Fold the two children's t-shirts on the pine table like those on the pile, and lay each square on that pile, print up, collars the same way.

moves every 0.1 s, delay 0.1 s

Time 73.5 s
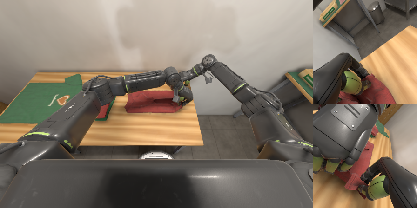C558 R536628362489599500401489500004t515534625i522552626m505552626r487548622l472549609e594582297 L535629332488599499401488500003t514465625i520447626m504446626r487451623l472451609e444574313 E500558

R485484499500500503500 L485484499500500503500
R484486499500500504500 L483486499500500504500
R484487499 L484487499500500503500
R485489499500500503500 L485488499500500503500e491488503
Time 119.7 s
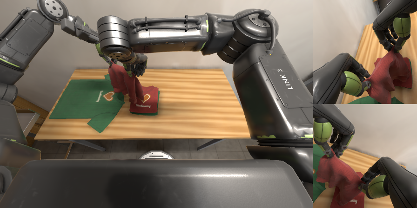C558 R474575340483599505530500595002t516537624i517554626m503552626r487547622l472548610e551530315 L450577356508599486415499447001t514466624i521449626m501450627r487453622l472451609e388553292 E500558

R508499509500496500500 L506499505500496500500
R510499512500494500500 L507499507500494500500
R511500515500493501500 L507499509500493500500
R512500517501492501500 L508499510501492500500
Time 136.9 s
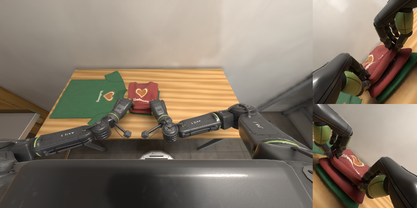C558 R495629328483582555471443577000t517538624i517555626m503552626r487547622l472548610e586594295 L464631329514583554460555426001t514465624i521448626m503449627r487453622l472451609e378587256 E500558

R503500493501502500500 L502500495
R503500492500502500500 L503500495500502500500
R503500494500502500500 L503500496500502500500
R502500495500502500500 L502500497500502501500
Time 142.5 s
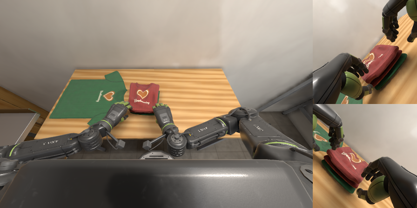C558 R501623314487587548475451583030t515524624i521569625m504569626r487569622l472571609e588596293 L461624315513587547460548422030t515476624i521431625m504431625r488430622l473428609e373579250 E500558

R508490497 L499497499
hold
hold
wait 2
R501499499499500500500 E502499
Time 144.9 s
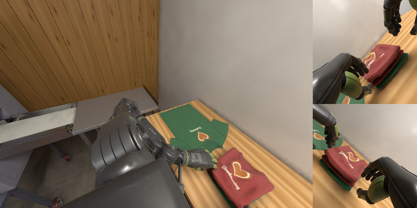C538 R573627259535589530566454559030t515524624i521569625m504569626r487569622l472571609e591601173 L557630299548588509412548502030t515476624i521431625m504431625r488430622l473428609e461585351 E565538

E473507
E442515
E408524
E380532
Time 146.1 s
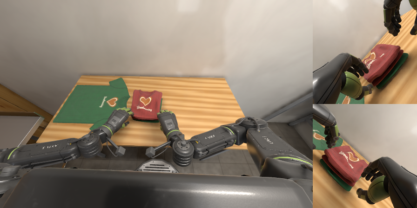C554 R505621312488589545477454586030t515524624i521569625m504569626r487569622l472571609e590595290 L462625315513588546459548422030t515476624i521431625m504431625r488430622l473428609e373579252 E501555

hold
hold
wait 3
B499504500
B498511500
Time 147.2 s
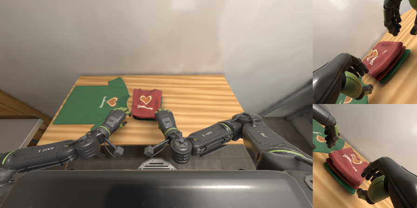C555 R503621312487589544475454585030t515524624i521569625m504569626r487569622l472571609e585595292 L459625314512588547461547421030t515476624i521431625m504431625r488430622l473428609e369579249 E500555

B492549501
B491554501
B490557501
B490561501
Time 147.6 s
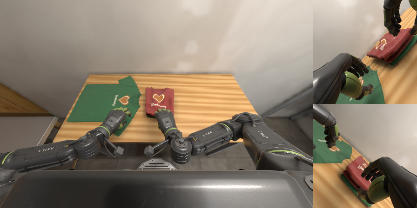C555 R503621312487589544475454585030t515524624i521569625m504569626r487569622l472571609e589595292 L460625314512588547461547421030t515476624i521431625m504431625r488430622l473428609e372579249 E500555

B490561501
B490562501
B490560501
B490558501
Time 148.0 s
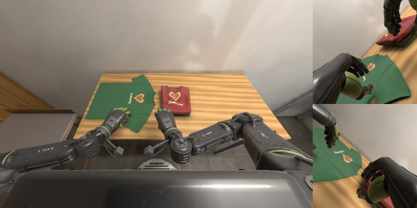C555 R503621312488589544475454585030t515524624i521569625m504569626r487569622l472571609e586595292 L460625314512588547461548421030t515476624i521431625m504431625r488430622l473428609e370579249 E500555

B491554501
B491550501
B493544501
B494537501
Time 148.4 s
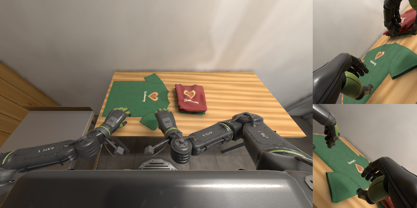C555 R504621312488589544475454585030t515524624i521569625m504569626r487569622l472571609e588595292 L461625314512588547461548421030t515476624i521431625m504431625r488430622l473428609e371579249 E500555

B495529501
B496521501
B498513500
hold
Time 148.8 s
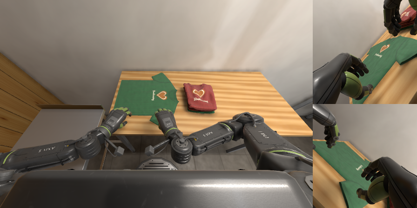C555 R504621312488589544475454585030t515524624i521569625m504569626r487569622l472571609e591595292 L461625314513587547461548421030t515476624i521431625m504431625r488430622l473428609e374580250 E500555

hold
hold
hold
hold
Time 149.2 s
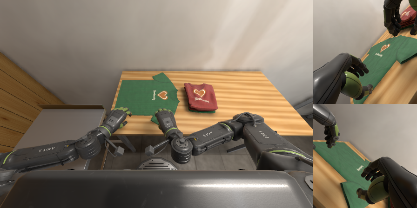C555 R503621312487589544475454585030t515524624i521569625m504569626r487569622l472571609e589595292 L460625314512588547461547421030t515476624i521431625m504431625r488430622l473428609e372579250 E500555

hold
hold
hold
hold
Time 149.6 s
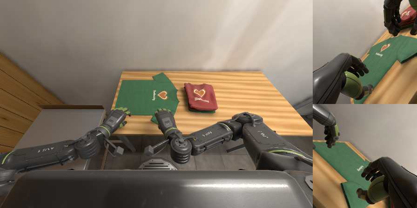C555 R503621312488589544475454585030t515524624i521569625m504569626r487569622l472571609e589595292 L460625314512588547461548421030t515476624i521431625m504431625r488430622l473428609e373579250 E500555

R502499501499501500500t500494500i500506500m500506500r500507500l500506500 L499499502499499500500t500502500i500497500m500498500r500498500l500498500
R503500502497502500500 L496499506497498500500
R505501504496502499500 L493499511495496500500r500498500
R507502506494503499500 L490499515494495501500
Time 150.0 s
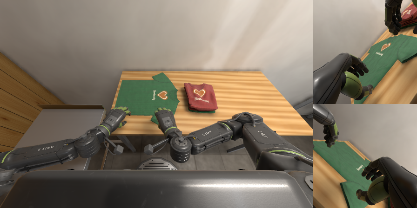C555 R504621313488590543476456586039t515520624i521573625m504573626r487574622l472576609e589595292 L459625316512588545462546420033t515477624i521429625m504429625r488429622l473427609e372579250 E500555

R507503507493504499500 L488500518493494501500
R508504507492505499500 L487500519492494501500
R507505507491505498500 L488501518491493500500
R507506507491505498500 L488502518491493500500
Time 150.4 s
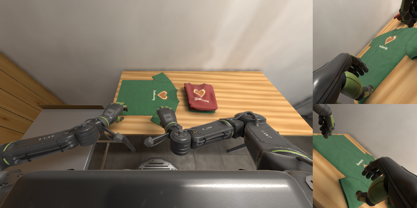C555 R507623316492594534480465592042t515519624i521575625m504575626r487576622l472577609e590594292 L454626323507593536469537412034t515477624i521428625m504429625r488428622l473426609e373577254 E500555

R506508506492505498500 L488503517491493500500
R505508506492505499500 L489503516492493501500
R504508505491505499500 L490503515492493501500
R504509505491505499500e497498503 L490504514491493500500
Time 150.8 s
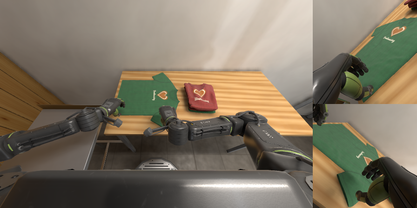C555 R509627319497598520488480597042t515519624i521575625m504575626r487576622l472577609e590594293 L448628331504597523479523405034t515477624i521428625m504429625r488428622l473426609e374577260 E500555

R504511504493505499500e497499503 L490506513492493500500
R503511504494504499500 L490508513492494501500
R502513504494504499500 L491512512493493501500
R502514504494504500500 L492516510494493501500
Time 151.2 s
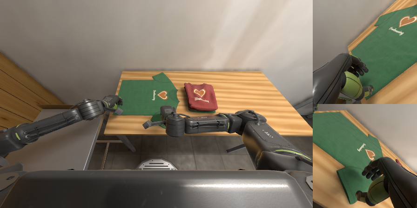C555 R510632320499600509494491599042t515519624i521575625m504575626r487576622l472577609e589594293 L443631337502599510489510401034t515477624i521428625m504429625r488428622l473426609e376578264 E500555

R502515502495503500500 L493518508494494501500
R502513501496503500500 L494517507495495500500e506504508
R501510501497502500500 L496514505496496500500
R501507501498501500500 L497509503497497501500
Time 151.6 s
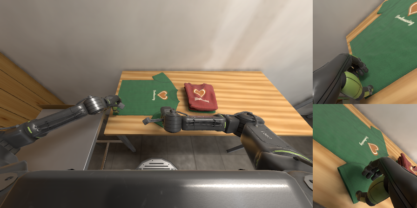C555 R511638321500600502499498600042t515519624i521575625m504575626r487576622l472577609e588596292 L440638339501600503497503400034t515477624i521428625m504429625r488428622l473426609e378580267 E500555

R501503500499501500500 L500504501
R501500499 L501500500500499500500
hold
hold
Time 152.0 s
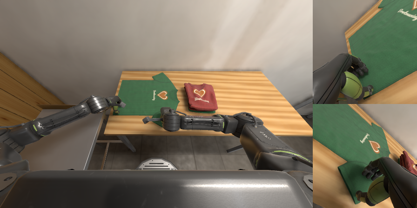C555 R511640322500600500500500600042t515519624i521575625m504575626r487576622l472577609e588596292 L439641341500600500500500400034t515477624i521428625m504429625r488428622l473426609e380582268 E500555

R501501499 L500501498
R502504500 L499504498
R503506500 L498506497
R503507500 L498507497
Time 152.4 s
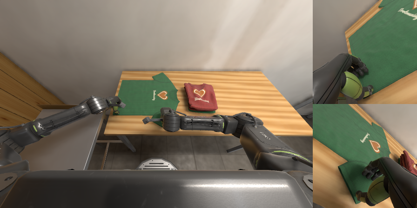C555 R511641322500600500500500600042t515519624i521575625m504575626r487576622l472577609e588597291 L439642340500600500500500400034t515477624i521428625m504429625r488428622l473426609e380582268 E500555

R502506500 L498506498
R501504500 L500504499
R501503499 L501503499
R501502499 L501502499
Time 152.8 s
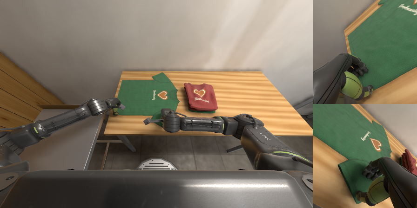C555 R512644322500600500500500600042t515519624i521575625m504575626r487576622l472577609e588597290 L438645340500600500500500400034t515477624i521428625m504429625r488428622l473426609e379582267 E500555

R501502499 L501502499
R501503499m500501500 L501503499
hold
hold
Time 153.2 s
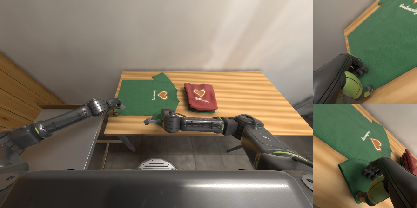C555 R512645323500600501500499600042t515518624i521575625m504574625r487576622l472577609e588598290 L438646340500600500500500400034t515478624i521429625m504429625r488428622l473426609e380583267 E500555

Li500500501m500499501
hold
Ri500501501
hold
Rm499502501 Li500498500m499498500
hold
Rt500500501
Lm500498501
Ri501501500
Rt500502500i501498500m501500500r500498500l500498500 Lt500499500i500500501m500499501r500502500
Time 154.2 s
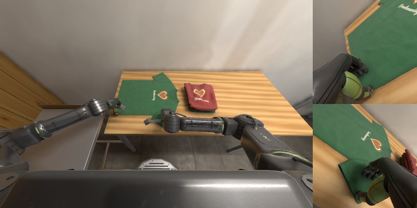C555 R512645323500600501500499600042t515519625i521575626m503575625r487576622l472577609e588598291 L438646341500600501500501400034t515478624i521429625m504429625r488428622l473426609e380583267 E500555

R501503500t500506500i500494500m501495500r500495500l500494500 Lt500495500i500505500m500504500r500506500l500504500
R501502501r500495500 L500502500m500505500
R501502502t500506499i500493499m500495500r500495500l501494500 L500502501t500495500i500507500m500505500r500506500l500504500
R501502502t500507499i500493499m500495500r500495500l501494500 L500503501t500495500i500506500m500505500r500506500l500505500
R501502502i500494500m500495500r500494500 L501503501i500506500m500505500r500506500l500505500
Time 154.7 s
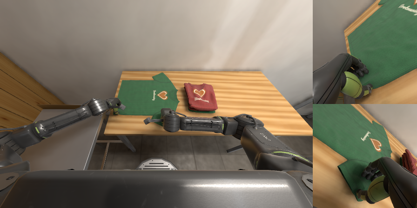C555 R512645323500600501500499600032t515523625i521570626m504570625r487571622l472571609e588597291 L438646341500600501500501400025t515473624i521433626m504433625r488434622l473430609e380583267 E500555

R501502501i500495500m500495500r500494500l500495500 L501503500t500496500i500507500m500505500r500506500l500505500
R501502501t500503500i500495500m500495500r500494500l500496500 L500503500t500495500i500506500m500505500r500506500l500505500
R501502502t500503500i500494500m500495500r500494500l500496500 L500503500t500495500i500507499m500505500r500506500l500506500
R501502502t500504500i500495500m500495500r500494500l500496500 L500503500t500495500i500507499m500505500r500506500l500506500
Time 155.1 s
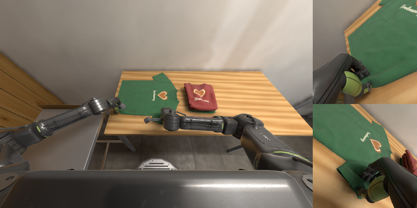C555 R512645325500600501500499600021t515528624i521563626m504564625r487563622l473564609e588597291 L438645342500600501500501400013t515468625i521440626m504440625r488442622l473437609e380583268 E500555

R501503501t500504500i500494500m500495500r500494500l500496500 L501503500t500495500i500506500m500505500r500506500l500506500
R501503501t500504500i500494500m500496500r500494500l500496500 L501503500t500494500i500505500m500505500r500506499l500506500
R501502501t500504500i500494500m500495500r500494500l500496500 L501503500t500494499i500506499m500505500r500505499l500506500
R500502501t500505500i500493499m500495500r500494500l500496500 L501503500t500493499i500507498m500505500l500506500
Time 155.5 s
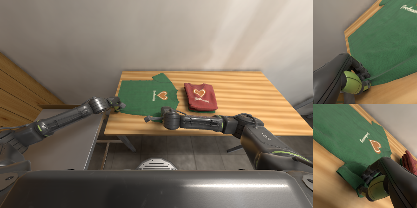C555 R512645326500600501500499600010t515532624i521557626m504558625r487556622l473559609e588597291 L438645343500600501500501400003t515464625i521447626m504446625r488450622l472444610e381583269 E500555

R500503502t500505500i500493499m500495500r500494500l500496500 Lt500496499m500505500r500502500
Rt500505500i500494499m500495500r500495499l500496500 Lm500505500
R501502500t501502500m500495500l500495500 Lt501487496m501502498
Rm500495500l500495500 L500502498t503476491i499511496m501504497
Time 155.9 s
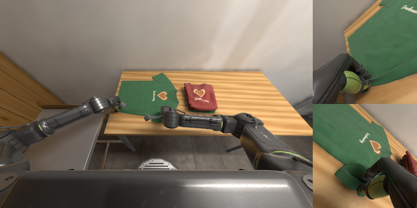C555 R511645327500600501500499600002t514535625i521550626m504552625r487548622l472554609e588597292 L438645344500600501500501400000t514465626i521450626m503450626r487453621l472450610e381584269 E500555

Rt501510497i499495498m500499499 L500502498t504466485i498516493m501507496l500501500
Rt502522492i498489495m500497497 L500503499t504466484i498517492
Rt504532487i498484493m500494496
Rt504533485i498482492m500493496 Lm501508496
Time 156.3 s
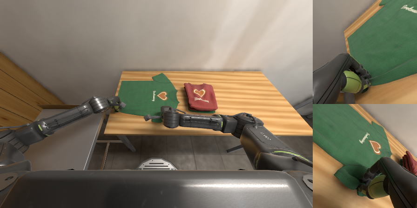C555 R511645327500600500500500600000t514536625i521550625m504550625r487547621l472549609e588597292 L438646344500600500500500400000t514463625i522450626m504450625r488453621l472451610e381584269 E500555

L500502499i499518492
hold
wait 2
R502501500
R502498500499500500500 L500501499
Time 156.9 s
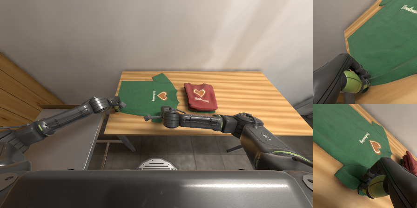C555 R511645327500600500500500600000t514537624i521550626m503549624r487547621l472549609e588597292 L438646344500600500500500400000t514462625i520449626m505449625r488453621l472451610e381584269 E500555

R501493501499500499500 L500499500499500501500
R501486502499500499500 L500495500498500501500
R500480502498499500500 L500492500497501500500
R501477502497500500500 L500488499497500500500
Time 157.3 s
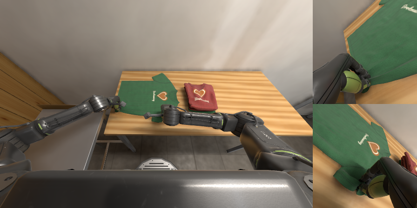C555 R512641327501600498500502600000t514538624i521550626m503549624r487547621l472549609e588596292 L438645344500600498500498400000t514462625i520449626m505449625r488453621l472451610e381583269 E500555

R501475502497500500500 L501486499497500500500
R501475501497500500500 L502485497497500500500
R501474501497500500500e498487510 L501485496497500500500
R500474501497500500500e498486511 L500484496497500501500
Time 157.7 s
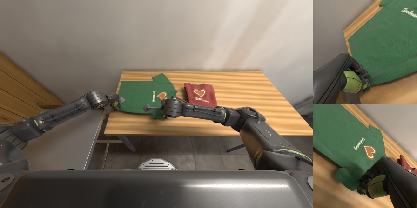C555 R512631328500600494500506600000t514538624i521550626m503549624r487547621l472549609e587592295 L438639343500600493500493400000t514462625i520449626m505449625r488453621l472451610e381581271 E500555

R500474501497500500500 L500483495497500501500
R501474500497500500500 L501482494497500500500
R501474499497500500500 L501482492497500500500
R501474499497500500500 L501481492497500500500
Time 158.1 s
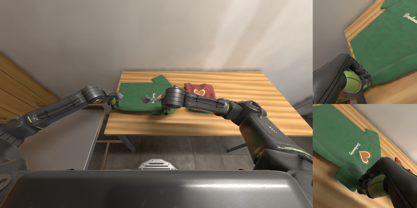C555 R512618328500599489500511599000t514538624i521550626m503549624r487547621l472549609e586586300 L438632340500599488500488401000t514462625i520449626m505449625r488453621l472451610e379577271 E500555

R501474498497499500500e498481511 L501480492497500500500
R501473498497499500500e500474513 L501479491497500500500
R501473498497500500500e501471513 L501479490497500500500
R501474498497500500500e500471511 L501478490497500500500
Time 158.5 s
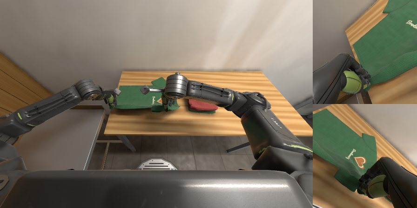C555 R512608328500599485500515599000t514538624i521550626m503549624r487547621l472549609e585579304 L438624337500599485500485401000t514462625i520449626m505449625r488453621l472451610e378575271 E500555

R501474497497500500500e501471509 L501478490497500500500
R502475497497500500500e500470508 L501478490497500500500
R502478497497500500500e501473506 L501480491497500500500
R501483497e501479504 L501484492
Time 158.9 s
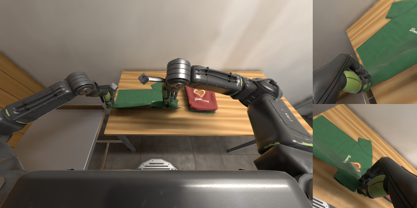C555 R512598327501598481500519598000t514538624i521550626m503549624r487547621l472549609e586566308 L438615333500598480500480402000t514462625i520449626m505449625r488453621l472451610e377571272 E500555

R501487497499500500500e499483503 L501488495499500501500
R501493498 L501494497
hold
hold
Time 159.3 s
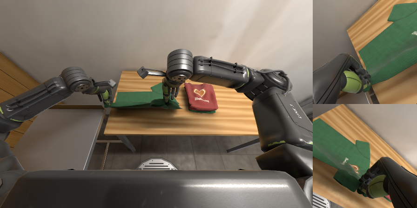C555 R512593326501598479500521598000t514538624i521550626m503549624r487547621l472549609e586559309 L438611331499598479500479402000t514462625i520449626m505449625r488453621l472451610e377569272 E500555

hold
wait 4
R501496498e502496500 L501495498500500499500
R501491497500501501500e502488500 L501491498
R501486497e501480501 L501486497
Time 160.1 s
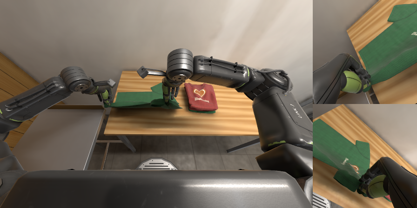C555 R511593326500598479500521598000t514538624i521550626m503549624r487547621l472549609e586558309 L438610331500598479500479402000t514462625i520449626m505449625r488453621l472451610e377569272 E500555

R501483496499500500500e503474501 L501483495
R501479495e501472501 L501479492499500500500e500496502
R501474494e501470499 L501474491e499491503
R502475492e500472498 L501475489
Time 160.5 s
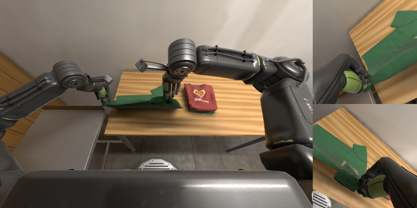C555 R511584324500598478500522598000t514538624i521550626m503549624r487547621l472549609e587546310 L438602329501598478500478402000t514462625i520449626m505449625r488453621l472451610e376566272 E500555

R502473491e501469496 L501474488
R501474491499500500500e501469495 L501475488
R501475491e499476496 L501475488499500500500
R501475491e500477495 L501476488
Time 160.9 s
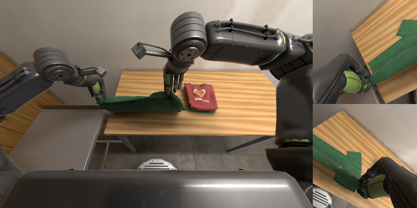C555 R511573321500597478500522597000t514538624i521550626m503549624r487547621l472549609e587533308 L438591324501598478500478402000t514462625i520449626m505449625r488453621l472451610e375561273 E500555

R501475491e500474493 L501476487
R502476490e500475492 L501477486
R502476488e500478492 L501476486
R501476488e500476490 L501476486
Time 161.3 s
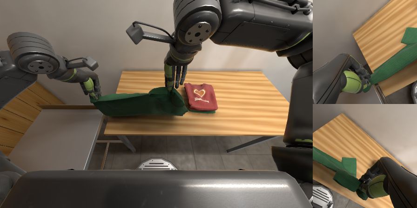C555 R511563317500597478500522597000t514538624i521550626m503549624r487547621l472549609e587522305 L438581319501597478500478403000t514462625i520449626m505449625r488453621l472451610e375558273 E500555

R501475488e499478491 L501476485e499487501
R501474488e498482492 L501475484e498482499
R501474486e499480490 L501474483e498480497
R502475485e500477487 L501475482e497479495
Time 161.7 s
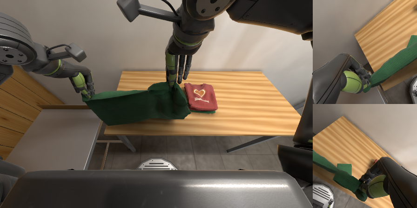C555 R511552312500597478500522597000t514538624i521550626m503549624r487547621l472549609e587513300 L438571312500597478500478403000t514462625i520449626m505449625r488453621l472451610e374551272 E500555

R502476484e499479488 L501476481e497479493
R501479483e498484490 L501479480e498483494
R501483482e499483488 L501483479e498487493
R501487480e500482485 L501487478e497488491
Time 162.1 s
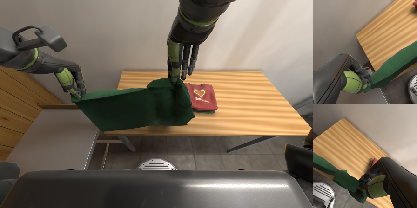C555 R511544305500597478500522597000t514538624i521550626m503549624r487547621l472549609e587505295 L438562304501597478500478403000t514462625i520449626m505449625r488453621l472451610e373543269 E500555

R502490479e500485487 L501490477e497491490
R502493479 L501493477
R501495481 L501495479
R501497485 L501497484
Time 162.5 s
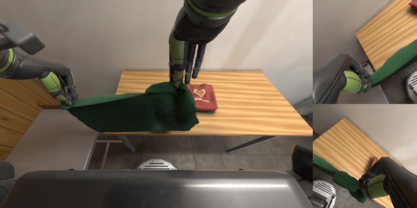C555 R511541297500597478500522597000t514538624i521550626m503549624r487547621l472549609e587500291 L438559295501597478500478402000t514462625i520449626m505449625r488453621l472451610e371540266 E500555

R501498489 L501498489
R502499493 L501499494
L501499497
hold
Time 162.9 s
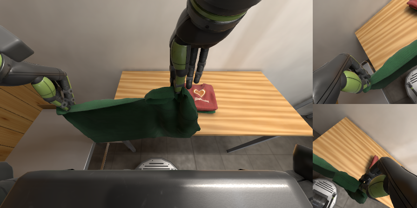C555 R511540294500597478500522597000t514538624i521550626m503549624r487547621l472549609e587499290 L438559293501597477500477403000t514462625i520449626m505449625r488453621l472451610e371540264 E500555

hold
hold
hold
hold
